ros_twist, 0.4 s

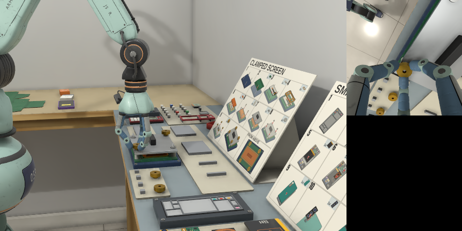R 361 -72 59, -1 0 -100, 100 0 -1, 20, tips 0 -18 146, 16 9 146, -16 8 146. Base. Camera 250 -1191 410, 18 95 -24, 98 -19 -1

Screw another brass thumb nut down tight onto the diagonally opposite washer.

twist: {linear: {x: -0.001, y: -0.001, z: 0.000}, angular: {x: -0.02, y: -0.01, z: -2.22}}
gripper: {position: 0.005}
thumb: {thumb_x: 0.000, thumb_y: 0.000, thumb_z: 0.000}
index: {index_x: 0.000, index_y: 0.000, index_z: 0.000}
middle: {middle_x: 0.000, middle_y: 0.000, middle_z: 0.000}
cmd_vel: {linear: {x: 0.000, y: 0.000}, angular: {z: 0.000}}
